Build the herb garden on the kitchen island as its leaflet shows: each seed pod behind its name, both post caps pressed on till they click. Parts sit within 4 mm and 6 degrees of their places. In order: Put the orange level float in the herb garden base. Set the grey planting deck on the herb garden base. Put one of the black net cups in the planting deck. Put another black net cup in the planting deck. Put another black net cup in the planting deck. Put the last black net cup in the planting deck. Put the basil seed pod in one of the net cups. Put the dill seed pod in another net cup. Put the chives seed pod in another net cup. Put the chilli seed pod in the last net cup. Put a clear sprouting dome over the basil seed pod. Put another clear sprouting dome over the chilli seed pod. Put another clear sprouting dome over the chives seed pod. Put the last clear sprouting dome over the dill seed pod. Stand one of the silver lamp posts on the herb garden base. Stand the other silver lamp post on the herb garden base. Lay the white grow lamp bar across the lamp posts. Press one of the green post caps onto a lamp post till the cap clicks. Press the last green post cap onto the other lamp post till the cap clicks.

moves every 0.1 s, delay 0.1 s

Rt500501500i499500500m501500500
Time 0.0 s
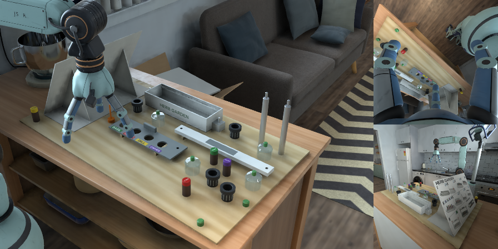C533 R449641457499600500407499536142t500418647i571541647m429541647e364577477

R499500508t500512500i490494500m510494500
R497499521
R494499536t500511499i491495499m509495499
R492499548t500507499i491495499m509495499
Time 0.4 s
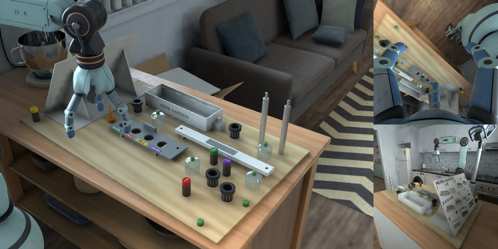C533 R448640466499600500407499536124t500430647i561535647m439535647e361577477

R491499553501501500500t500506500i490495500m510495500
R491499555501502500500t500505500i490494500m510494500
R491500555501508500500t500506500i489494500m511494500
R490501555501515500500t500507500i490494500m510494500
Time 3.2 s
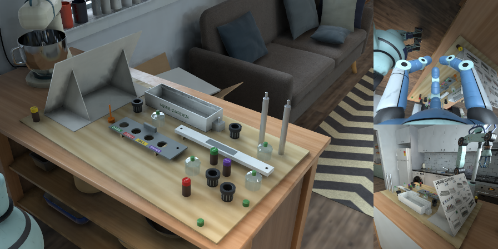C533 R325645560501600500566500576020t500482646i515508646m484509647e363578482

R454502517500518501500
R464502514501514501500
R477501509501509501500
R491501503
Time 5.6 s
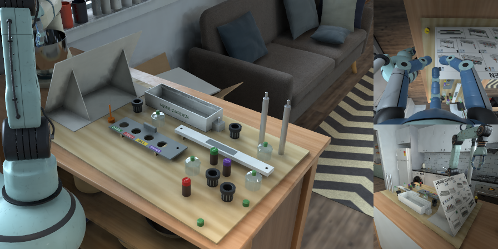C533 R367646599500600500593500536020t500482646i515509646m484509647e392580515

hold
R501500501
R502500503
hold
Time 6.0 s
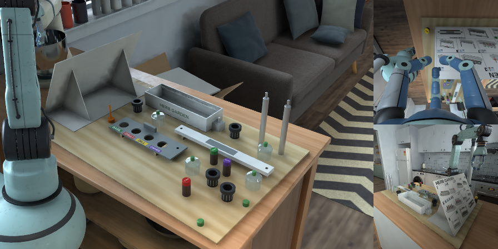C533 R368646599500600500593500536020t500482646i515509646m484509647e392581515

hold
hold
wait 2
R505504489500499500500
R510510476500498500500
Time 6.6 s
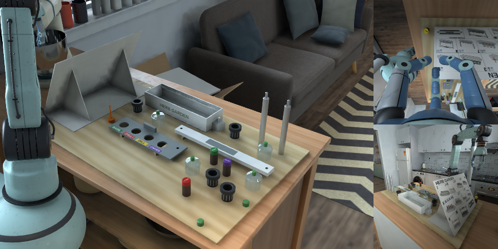C533 R368646599500600500593500536020t500482646i515509646m484509647e393580514

R516514464501497500500
R519517457500497500500
R520519454500497500500
R521520454500496500500
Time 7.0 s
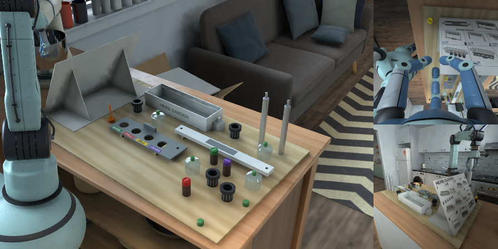C533 R375653583500600501592500540020t500482646i515509646m484509647e399577496

R523521456499496500500
R525524458499495499500
R529527463499495499500
R532529469500495500500
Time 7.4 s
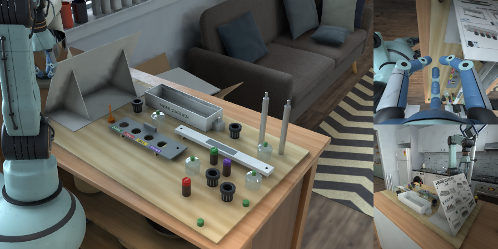C533 R386663564500600501589500546020t500482646i515509646m484509647e401577479

R535532480500495500500
R539535491499495499500
R539535507499496498500
R537533519500496499500
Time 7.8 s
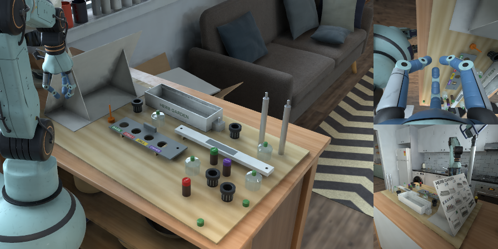C533 R402677556499600500585501553020t500482646i515509646m484509647e396577480

R534530529500496499500
R531526536500497499500
R528523542500498499500
R525521547
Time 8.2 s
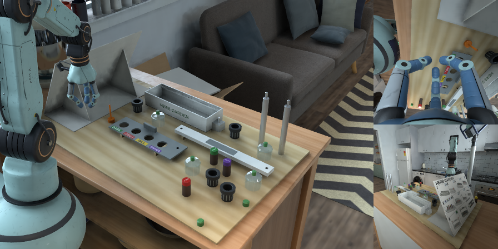C533 R416690569499600499582501557020t500482646i515509646m484509647e400578503

R522518549
R519516548
R514515539
R509514527
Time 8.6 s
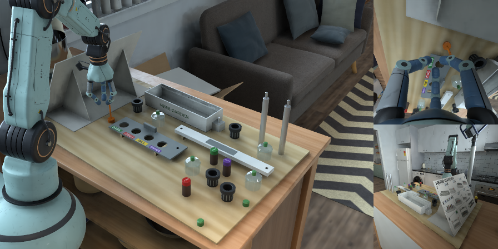C533 R425698589499600499582501557020t500482646i515509646m484509647e406585523

R504508514
hold
hold
hold
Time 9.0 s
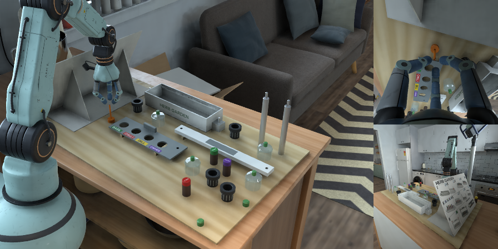C533 R427701594500600499582501557020t500482646i515509646m484509647e407586526

hold
hold
R500509499
R499518498501500499500t500505500i496498500m505497500
R499520499
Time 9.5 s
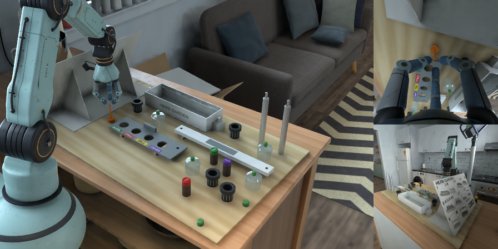C533 R427703594500600500582500557020t500482646i515509646m484509647e407587528

R499515500t500505500
R500508500t500505500i496498500m505498499
R500502500t500502499i497498499m504498498
Rt500502499i497498499m504498498
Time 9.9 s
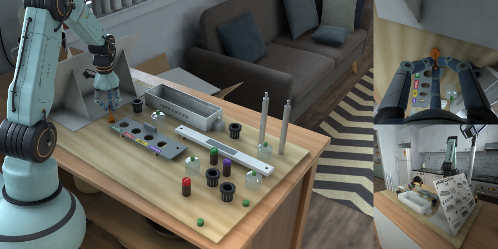C533 R426709594501600500582499557008t500489647i510506646m490506647e408588530

Ri499499499m502499499
Rt500502499i498499499m502499499
hold
hold
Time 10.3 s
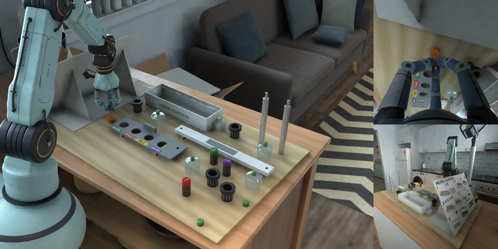C533 R426709594501600501582499557004t500490646i509505646m492505645e408588530

R500491500t500502500
R502481500
R507471499
R515467499500499500500m502499499
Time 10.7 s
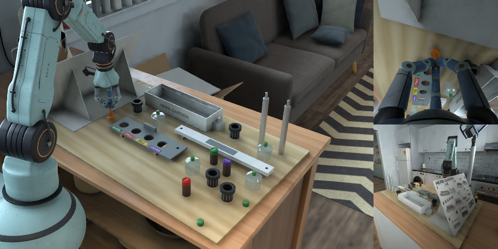C533 R427703594501600501582499557004t500490646i509505646m492505645e407586526

R527470499500497500500
R538476499500494500500
R546486499499491500500
R552492499500490500500
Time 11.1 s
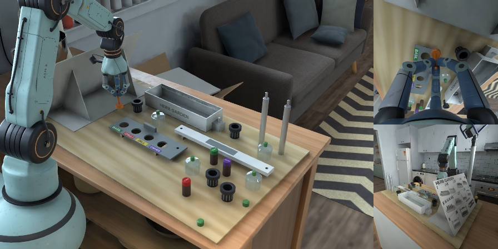C533 R440691593500600501578499562004t500490646i509505646m492505645e410586523

R555496499500491499500
R555497499500491499500
R555497499500491499500
R555496499500492499500
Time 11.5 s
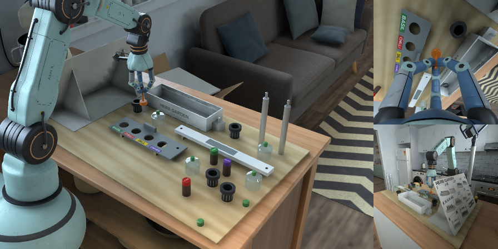C533 R464689593499600501568499573004t500490646i509505646m492505645e420590528

R555496499500492499500
R555497499501491499500
R554497499501492499500
R554497499500492499500
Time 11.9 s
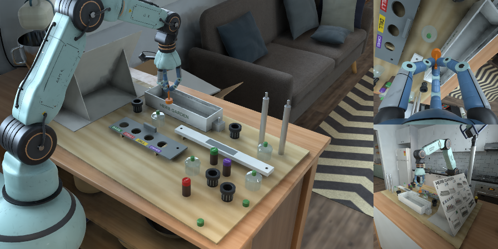C533 R488688593499600502558499581004t500490646i509505646m492505645e432599532

R554498499500491498500
R553500499501490498500
R548507499501491499500
R541516499500493499500
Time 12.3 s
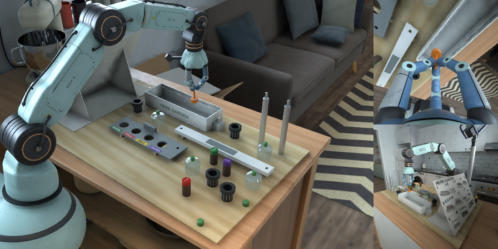C533 R511687592500600503546498589004t500490646i509505646m492505645e447612536

R529527500
R518533501
R508529500
R502522500
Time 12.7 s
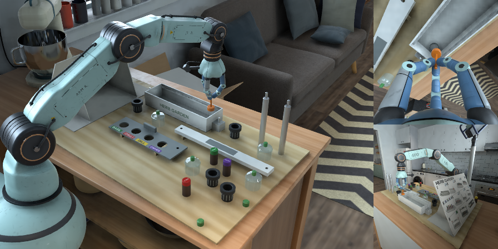C533 R523699592500600502542498591004t500490646i509505646m492505645e454623539

R500512500
hold
hold
hold
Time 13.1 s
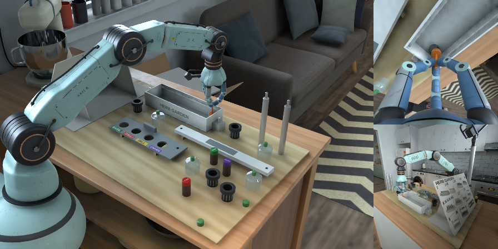C533 R523703592500600503542497591004t500490646i509505646m492505645e454623539

hold
R500503500497500502500
R500505499495500503500
R501505499496500502500
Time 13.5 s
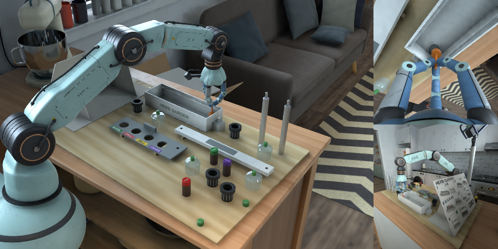C533 R523704592498600500542501591004t500490646i509505646m492505645e455627540

hold
hold
hold
hold
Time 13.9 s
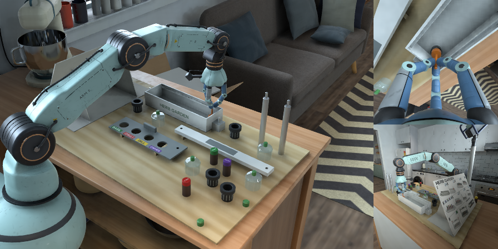C533 R523705591497600498542503591004t500490646i509505646m492505645e456628541

R500503500
R500506500499500501500
R501507501
R501506501
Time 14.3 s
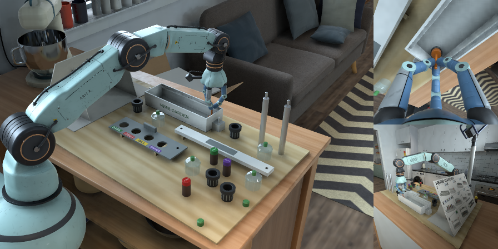C533 R523707591496600497542505590004t500490646i509505646m492505645e457630541

R500504500
hold
hold
R500500500t500502499m502500500
hold
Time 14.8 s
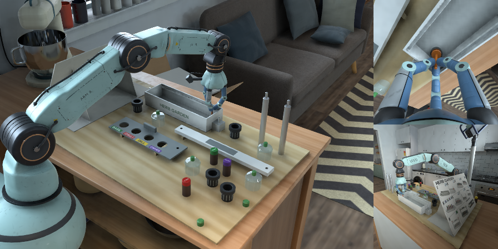C533 R523708591496600497542505590004t500490646i509505646m492505645e457630541

hold
Rt500501500i499500500m501500500
Rt500499500i500499500m500500499
Rt500497500i502501500m498501499
Rt500496500i503502500m497501500
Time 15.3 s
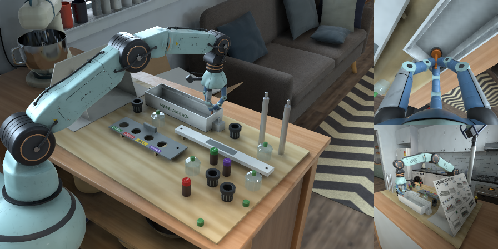C533 R523708591496600497542505590005t500490646i509506646m492506646e457630541

Ri503502500
Rt500497500m497501500
R499494500m497501500
R498483499i501500501m498501501
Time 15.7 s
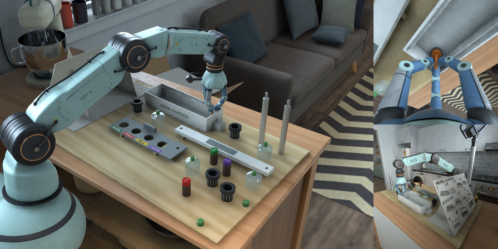C533 R523706591496600497542505590013t500486646i512507646m488507645e457630541

R489477496500501499500t500488501i511506501m488506501
R474479490500502499500t500488501m489506501
R461488485500504500500
R455500483501507500500t500496500
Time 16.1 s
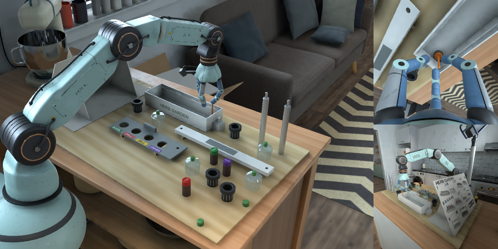C533 R510699587498600497547503588036t500474647i522513647m478513647e448614537

R454508483501508499500i502501500
R454511482501507499500
R454512482500506500500
R453512482500506500500
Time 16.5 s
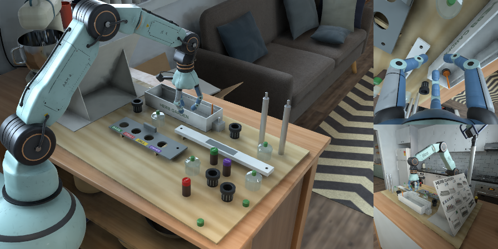C533 R493703580499600499555501584038t500473647i523513647m477513647e435599530

R455512483501506500500
R456511483501506500500
R461511485500505500500
R473511490500504500500
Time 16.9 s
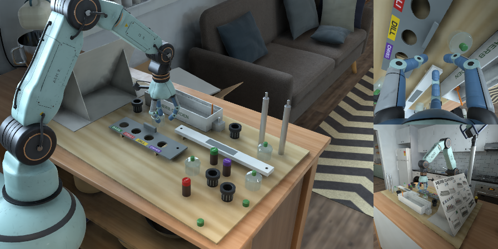C533 R474708573501600500562499579038t500473647i523514647m477513647e425591525

R484509494
R493505498500501501500
hold
hold
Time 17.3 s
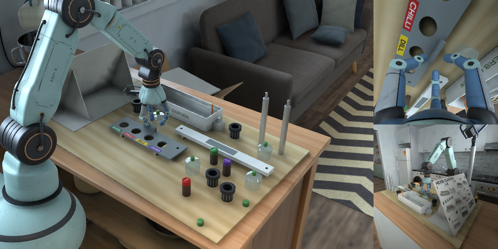C533 R470711571500600500564500577038t500473647i523514647m477513647e423590524

hold
hold
R500507500
R500514500t500506500i495497500m505497500
R500515500
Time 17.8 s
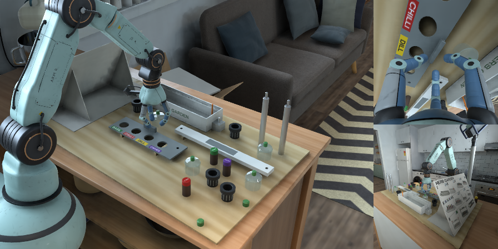C533 R470714571500600500564500577036t500474647i523513647m477513647e425591525

R500511500t500506500
R500506500t500506500i495497500m505497500
Rt500506500i495497500m505497500
Rt500506500i495497500m505497500
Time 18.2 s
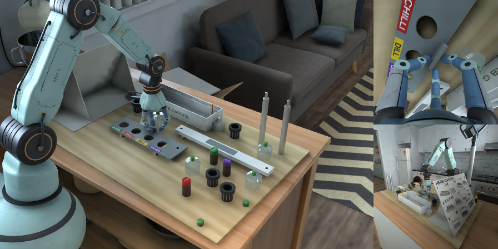C533 R470717571500600500564500577024t500481647i517510647m483510647e426592527

Rt500499500i495497500m505497500
Ri495497500m505497500
Ri495497499m501500499
Ri494496499
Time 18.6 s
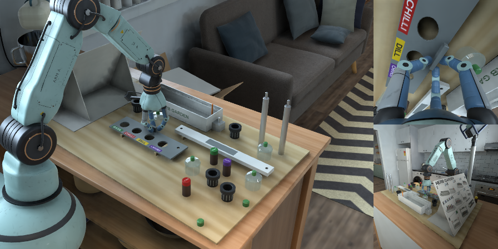C533 R470717571500600500564500577015t500482647i512507647m488507647e426592527

Ri495497499
Ri495497499
Ri495497500
Rt500507497i494496496m505497497
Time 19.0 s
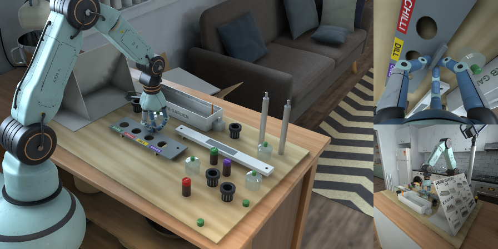C533 R470717571500600500564500577013t500481647i507505647m487508646e426592527

Rt500517492i482489487m518489489
Rt500526486i473483475m528484479
Rt500526484i472482473m527484478
Rt500526484
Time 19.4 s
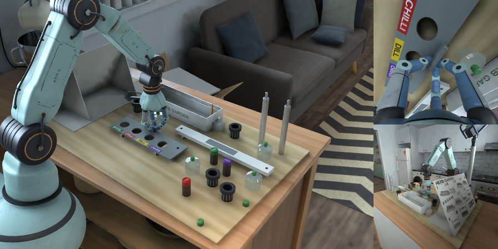C533 R470717571500600500564500577004t500485646i503505645m493505643e426592527

Ri472481473
Rt500525485
hold
R500498500
R501490501
R503480504
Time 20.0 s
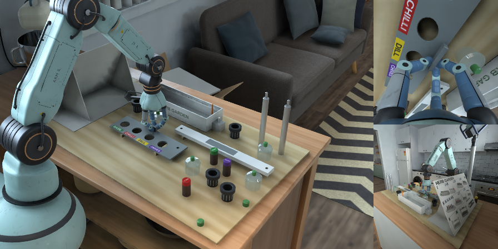C533 R470715571500600500564500577004t500485646i503505645m493505643e425592526

R509472513
R517468525
R523471534i473481473
R527474539501500500500
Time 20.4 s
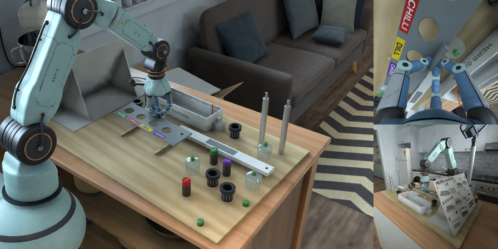C533 R477702581500600500564500577004t500485646i503505645m493505643e426593527

R528480541
R528484543
R529489545
R529493546
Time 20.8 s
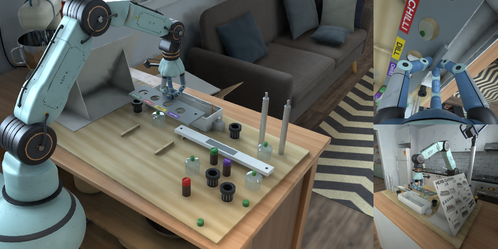C533 R489695600500600501564499577004t500485646i503505645m493505643e434604538

R527497544
R525500541
R519503531
R512505519
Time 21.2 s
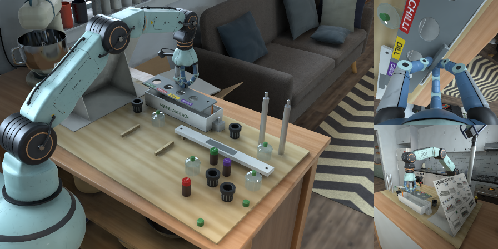C533 R499696617500600501564500577004t500485646i503505645m493505643e443624550

R505503509
hold
hold
hold
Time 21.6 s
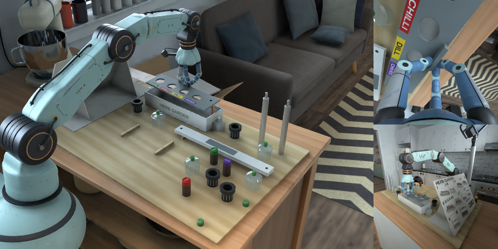C533 R500697619500600501564499577004t500485646i503505645m493505643e444627552

hold
R501505499499498500500
R502512499499496499500
R501516500
